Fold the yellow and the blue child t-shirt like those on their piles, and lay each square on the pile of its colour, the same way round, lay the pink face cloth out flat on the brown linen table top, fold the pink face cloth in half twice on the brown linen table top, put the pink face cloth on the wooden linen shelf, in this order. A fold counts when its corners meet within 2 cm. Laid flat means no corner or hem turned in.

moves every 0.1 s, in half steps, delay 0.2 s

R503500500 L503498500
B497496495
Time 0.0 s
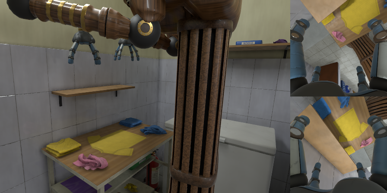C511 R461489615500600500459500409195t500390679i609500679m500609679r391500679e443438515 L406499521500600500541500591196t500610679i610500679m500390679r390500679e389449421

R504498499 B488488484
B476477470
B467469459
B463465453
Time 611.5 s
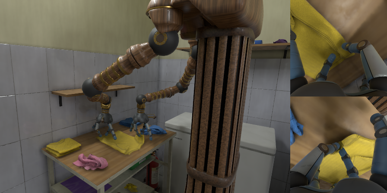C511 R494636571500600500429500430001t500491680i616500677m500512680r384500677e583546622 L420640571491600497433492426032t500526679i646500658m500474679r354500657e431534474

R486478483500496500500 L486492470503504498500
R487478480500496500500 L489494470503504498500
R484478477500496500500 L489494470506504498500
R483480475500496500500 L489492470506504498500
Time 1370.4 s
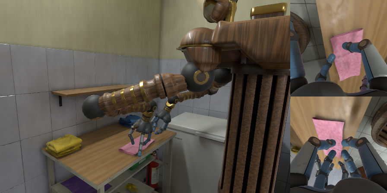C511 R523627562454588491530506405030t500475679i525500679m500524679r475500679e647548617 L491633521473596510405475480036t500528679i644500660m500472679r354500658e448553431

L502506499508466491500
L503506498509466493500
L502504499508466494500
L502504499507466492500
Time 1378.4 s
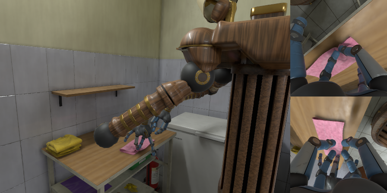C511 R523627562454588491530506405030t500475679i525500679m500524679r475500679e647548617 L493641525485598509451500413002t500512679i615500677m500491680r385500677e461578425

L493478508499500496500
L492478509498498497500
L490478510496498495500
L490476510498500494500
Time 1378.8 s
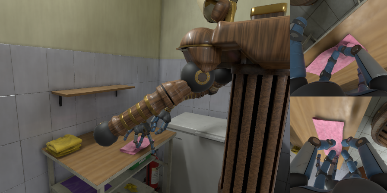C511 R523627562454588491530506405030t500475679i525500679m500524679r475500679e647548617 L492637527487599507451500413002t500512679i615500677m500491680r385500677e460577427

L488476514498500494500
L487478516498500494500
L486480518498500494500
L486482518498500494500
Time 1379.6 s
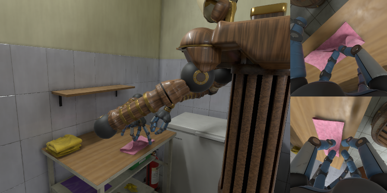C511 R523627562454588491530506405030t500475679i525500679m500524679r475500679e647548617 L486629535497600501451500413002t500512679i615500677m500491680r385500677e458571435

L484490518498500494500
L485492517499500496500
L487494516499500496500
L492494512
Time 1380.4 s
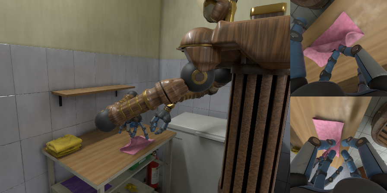C511 R523627562454588491530506405030t500475679i525500679m500524679r475500679e647548617 L481627542503600499451500413002t500512679i615500677m500491680r385500677e457567442

hold
hold
L514506482502500503500
L524514466505500509500
L528522458506500511500
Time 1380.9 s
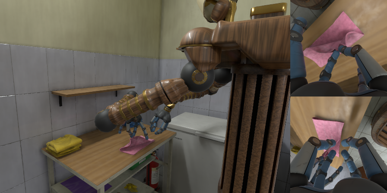C511 R523627563454588491530506405030t500475679i525500679m500524679r475500679e647548617 L482627541502600499451500413002t500512679i615500677m500491680r385500677e457568440

L527526460506500511500
L527530463506500511500e504516469
L525532465506500511500
L522530467506500511500
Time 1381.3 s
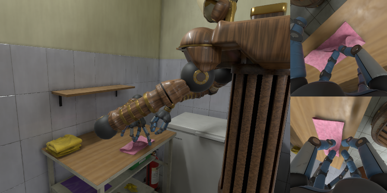C511 R523627562454588491530506405030t500475679i525500679m500524679r475500679e647548617 L488633533494600504451500413002t500512679i615500677m500491680r385500677e459573432

L519530469505500509500
L517528474503500508500
L515526478502500506500
L512520483
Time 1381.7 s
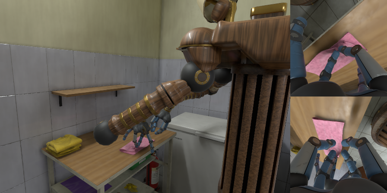C511 R523627562454588491530506405030t500475679i525500679m500524679r475500679e647548617 L492640527486599508451500413002t500512679i615500677m500491680r385500677e460577426

L509516485
L505512491
L502508496
L497502500
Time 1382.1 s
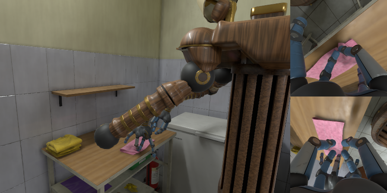C511 R523627562454588491530506405030t500475679i525500679m500524679r475500679e647548617 L494644524485599508451500413002t500512679i615500677m500491680r385500677e462579424

L491500502
L488498504
L489498506
L491498505
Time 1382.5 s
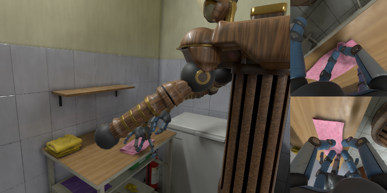C511 R523627562454588491530506405030t500475679i525500679m500524679r475500679e647548617 L492645525485599508451500413002t500512679i615500677m500491680r385500677e462579424

L490498503
L490500503
L490502503
L494502502
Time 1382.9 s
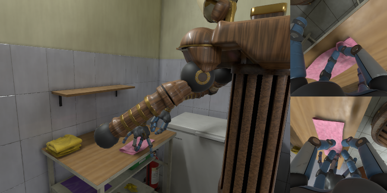C511 R523627562454588491530506405030t500475679i525500679m500524679r475500679e647548617 L490645526485599508451500413002t500512679i615500677m500491680r385500677e461578424

hold
L500500497
hold
hold
L506496495501496502500
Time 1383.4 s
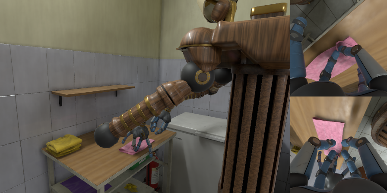C511 R523627562454588491530506405030t500475679i525500679m500524679r475500679e647548617 L489645527485599508451500413002t500512679i615500677m500491680r385500677e461578424

L512494493503490500500
L517494489502482499500
L518494488498478497500
L517496489497478492500
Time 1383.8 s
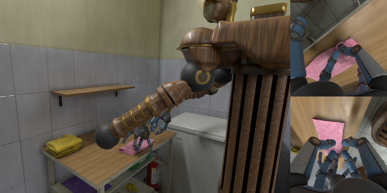C511 R523627562454588491530506405030t500475679i525500679m500524679r475500679e647548617 L491644526485599508458501409002t500512679i615500677m500491680r385500677e463581424

L514498492496480488500
L508498491495486484500
L502498493494492479500
L500498497494496479500
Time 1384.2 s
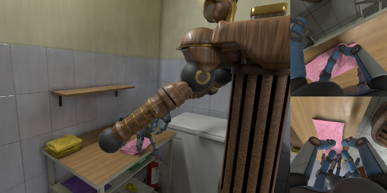C511 R523627562454588491530506405030t500475679i525500679m500524679r475500679e647548617 L494644524492600503471501404002t500512679i615500677m500491680r385500677e466585424

L499498498495500484500e497496505
L497498500497500490500
L496500498499500493500
L497500500499500496500
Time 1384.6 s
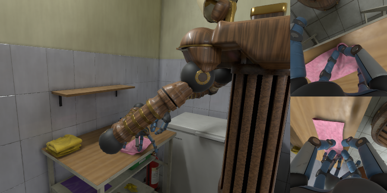C511 R523627562454588491530506405030t500475679i525500679m500524679r475500679e647548617 L495644524505600499473500404002t500512679i615500677m500491680r385500677e466585424

L494498499
L491498502
L490500503
L491500505
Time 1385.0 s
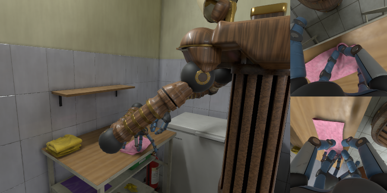C511 R523627562454588491530506405030t500475679i525500679m500524679r475500679e647548617 L493644524507600498473500404002t500512679i615500677m500491680r385500677e466584425

L492498503
L491498502
L490498503
L491498505
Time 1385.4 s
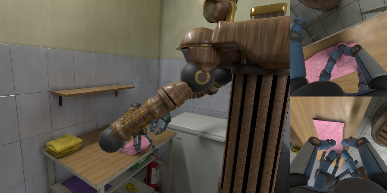C511 R523627562454588491530506405030t500475679i525500679m500524679r475500679e647548617 L491644526507600498473500404002t500512679i615500677m500491680r385500677e465584425

L492500503
L496500501
L497498500
hold
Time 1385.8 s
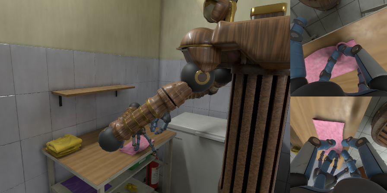C511 R523627562454588491530506405030t500475679i525500679m500524679r475500679e647548617 L490644527507600498473500404002t500512679i615500677m500491680r385500677e465583426

hold
hold
L500500497502500506500
L502498496504500515500
L505498496506500521500
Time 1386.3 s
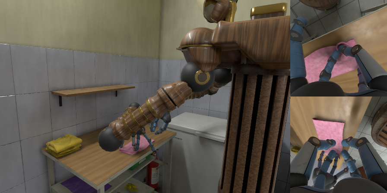C511 R523627562454588491530506405030t500475679i525500679m500524679r475500679e647548617 L489644527506600498473500404002t500512679i615500677m500491680r385500677e465583426

L506498495507500522500
L505498496509500524500
L506498498507500525500
L508500497507500525500
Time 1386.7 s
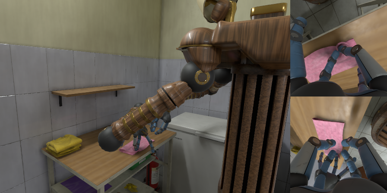C511 R523627562454588491530506405030t500475679i525500679m500524679r475500679e647548617 L490644527491600503473501404002t500512679i615500677m500491680r385500677e465583426

L505500496506500523500
L505500496506500521500e494492512
L505500496505500516500
L503498498502500509500
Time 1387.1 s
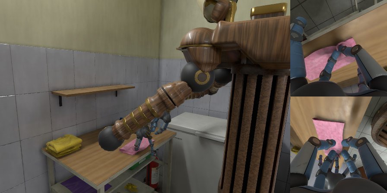C511 R523627562454588491530506405030t500475679i525500679m500524679r475500679e647548617 L490644527473596508473500404002t500512679i615500677m500491680r385500677e464582428

L500498497
hold
hold
hold
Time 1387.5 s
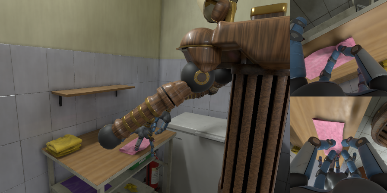C511 R523627562454588491530506405030t500475679i525500679m500524679r475500679e647548617 L490644527468594509473500404002t500512679i615500677m500491680r385500677e464582429

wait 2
Lr506500502
hold
Lr506500502
Lr506500502
Lr506500502
Lr506500502
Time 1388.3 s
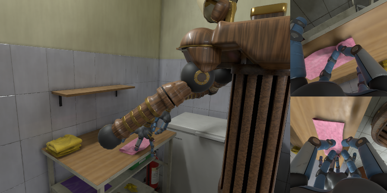C511 R523627562454588491530506405030t500475679i525500679m500524679r475500679e647548617 L490644527468594509473500404002t500512679i615500677m500491680r391500679e464582429

Lr506500502
Lr506500502
Lr506500502
Lr506500502
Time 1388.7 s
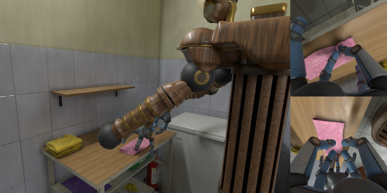C511 R523627562454588491530506405030t500475679i525500679m500524679r475500679e647548617 L490644527468594509473500404002t500512679i615500677m500491680r398500682e464582429

Lr506500502
Lr506500501
Lr506500501
Lr506500501
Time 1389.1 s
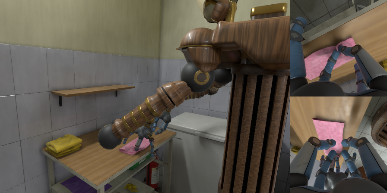C511 R523627562454588491530506405030t500475679i525500679m500524679r475500679e647548617 L490644527468594509473500404002t500512679i615500677m500491680r405500684e464582429

Lr506500501
Lr506500501
Lr506500501
Lr506500501
Lr506500501
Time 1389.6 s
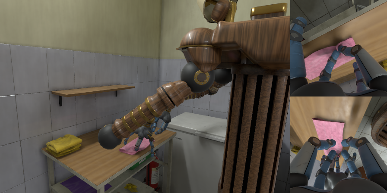C511 R523627562454588491530506405030t500475679i525500679m500524679r475500679e647548617 L490644527468594509473500404002t500512679i615500677m500491680r413500685e464582429

Lr506500501
Lr506500501
Lr506500500
Lr506500500
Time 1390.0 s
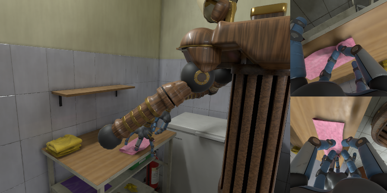C511 R523627562454588491530506405030t500475679i525500679m500524679r475500679e647548617 L490644527468594509473500404002t500512679i615500677m500491680r420500686e464582429

Lr506500500
Lr506500500
Lr506500500
Lr506500500
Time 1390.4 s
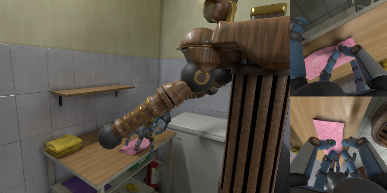C511 R523627562454588491530506405030t500475679i525500679m500524679r475500679e647548617 L490644527468594509473500404002t500512679i615500677m500491680r427500686e464582429

Lr506500500
Lr506500500
Lr506500500
Lr506500500
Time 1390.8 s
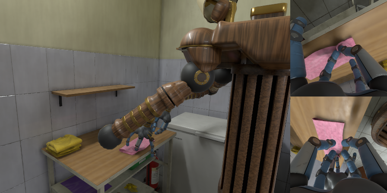C511 R523627562454588491530506405030t500475679i525500679m500524679r475500679e647548617 L490644527468594509473500404002t500512679i615500677m500491680r434500686e464582429

Lr506500500
Lr506500499
Lr506500499
Lr506500499
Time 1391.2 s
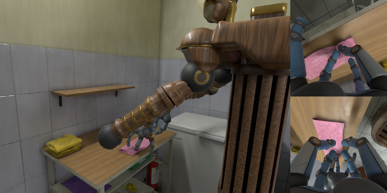C511 R523627562454588491530506405030t500475679i525500679m500524679r475500679e647548617 L490644527468594509473500404002t500512679i615500677m500491680r440500686e464582429

Lr506500499
Lr506500499
Lr506500499
Lr506500499
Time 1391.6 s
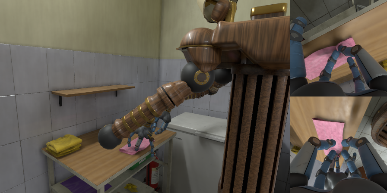C511 R523627562454588491530506405030t500475679i525500679m500524679r475500679e647548617 L490644527468594509473500404002t500512679i615500677m500491680r447500685e464582429

Lr506500499
Lr506500499
Lr506500499
Lr506500498
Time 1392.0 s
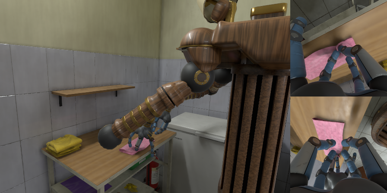C511 R523627562454588491530506405030t500475679i525500679m500524679r475500679e647548617 L490644527468594509473500404002t500512679i615500677m500491680r454500684e464582429

L499500498500500497500r506500498
L499500498499500496500r506500498
L499500498498500494500r506500498
L500502497499500493500
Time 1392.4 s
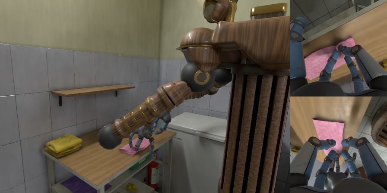C511 R523627562454588491530506405030t500475679i525500679m500524679r475500679e647548617 L490644527469595509473500404002t500512679i615500677m500491680r461500682e464582428

L499502498499500493500
L499500498498500491500r502500499
L499500498498500491500r502500499
L499502498497500492500
